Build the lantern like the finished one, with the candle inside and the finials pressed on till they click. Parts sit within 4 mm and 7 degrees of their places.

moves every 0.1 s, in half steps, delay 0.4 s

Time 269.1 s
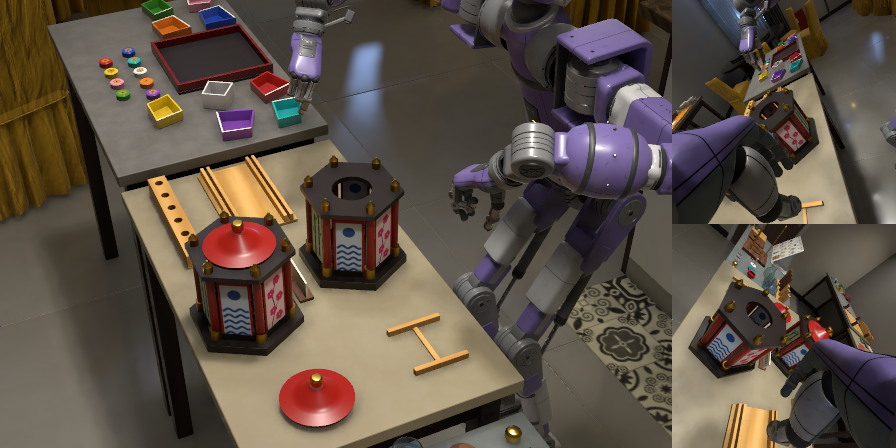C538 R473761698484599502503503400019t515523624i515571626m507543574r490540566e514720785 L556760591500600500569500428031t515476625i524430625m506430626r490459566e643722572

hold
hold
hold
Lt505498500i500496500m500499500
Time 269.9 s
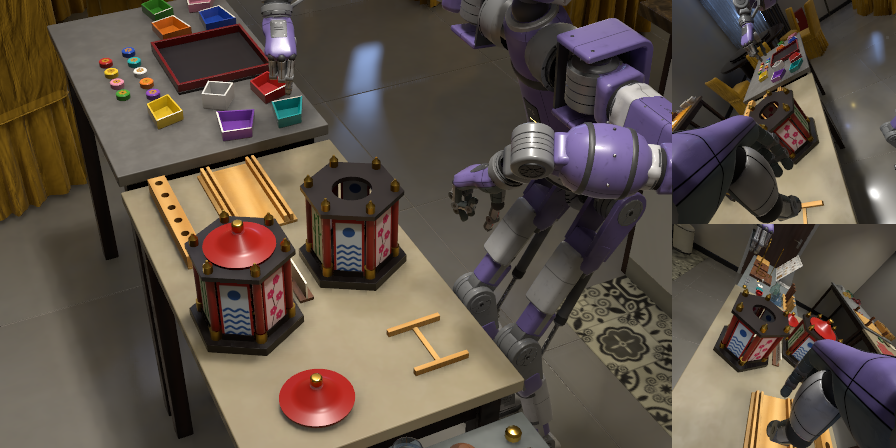C538 R467760710500600500507500400019t515523624i515571626m507543574r490540566e514720785 L555760591500600500569500428031t516476625i524429625m506430626r490459566e643721572

Lt494452463i500477482m498461480r494407495
Lt486472479i500493493
Lt492491493i500495494m500490491
Lt494497500m500492492r500495495
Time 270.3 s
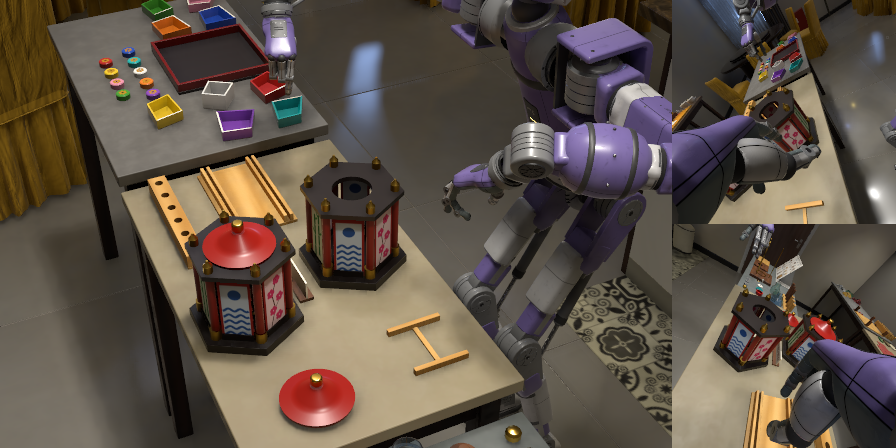C538 R467760710500600500507500400019t515523624i515571626m507543574r490540566e514720785 L555760591500600500569500428042t571424595i527366607m506368620r486411621e643721572

L495504509501500501500t497499500
L486508528503498503500m500497496
L473516551507496504500m500498498
L460524571510494507500m500498497
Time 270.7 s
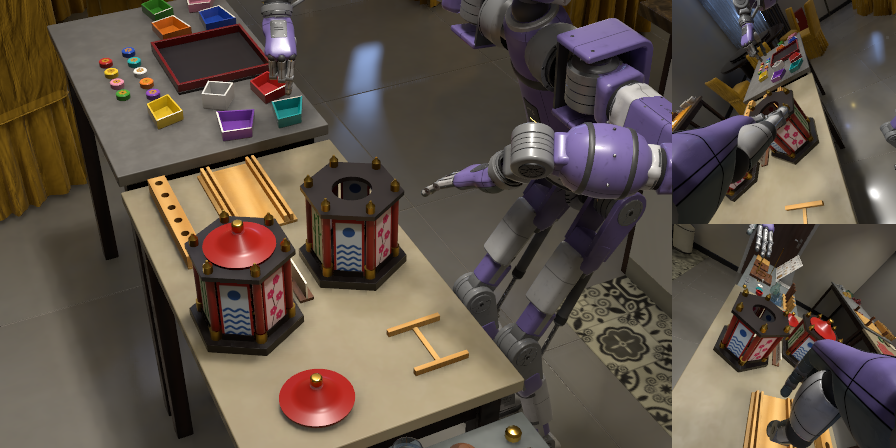C538 R467760710500600500507500400019t515523624i515571626m507543574r490540566e514720785 L555760591500600500569500428029t559397574i527358599m504349605r483357599e643721572

L451528585512492508500m500498497
L449530589512492508500m500499499
L450530595512492508500m500501500
L449530592510494509500
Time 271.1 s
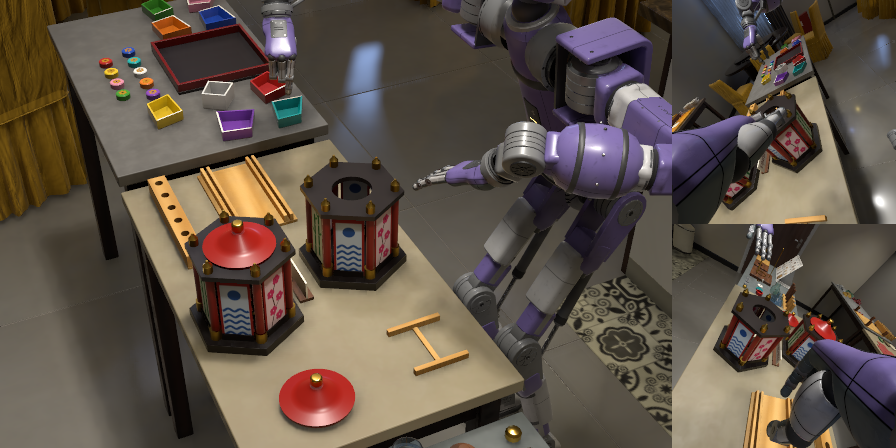C538 R467760710500600500507500400019t515523624i515571626m507543574r490540566e514720785 L550763601497600505571506430030t556396574i527357597m504347602r483356598e639722570

L448530590513494509500
L448532593513492509500m500499500
L448530593513492509500e411528495
L448530593513492509500e408534500
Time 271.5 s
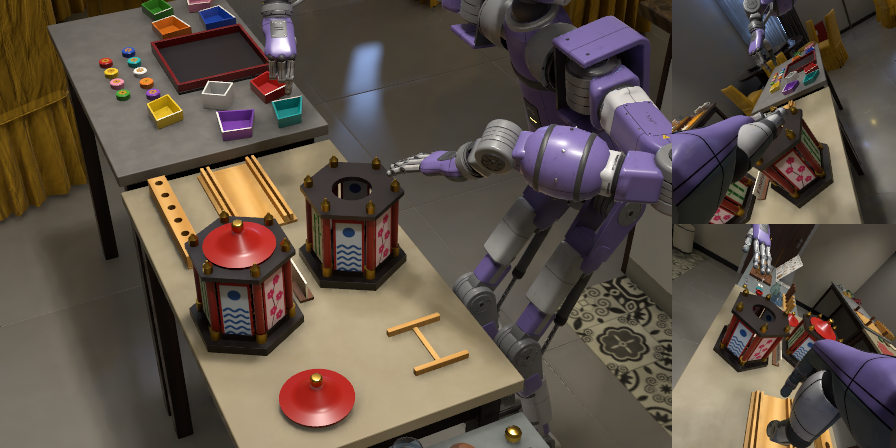C538 R467760710500600500507500400019t515523624i515571626m507543574r490540566e514720785 L539769621491599512574515435029t556396574i527357597m504347602r483356598e627725567

L448530593513492509500m500500499e401544511
L448530593513494509500m500499498
L447532592515494508500m500500499
L447530592515492508500m500501501
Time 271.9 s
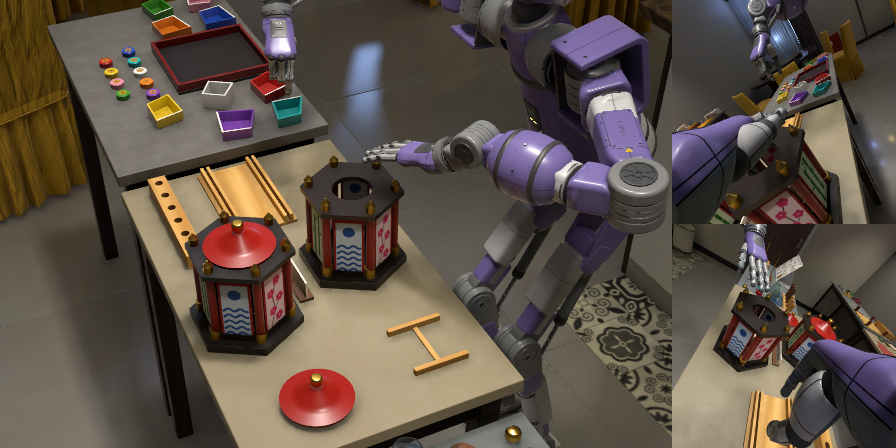C538 R467760710500600500507500400019t515523624i515571626m507543574r490540566e514720785 L528776641485597521577525441030t556396574i527357597m504346602r483356598e608732566

L453538582512492508500
L461550567509494505500
L473556545504496504500
L485550519
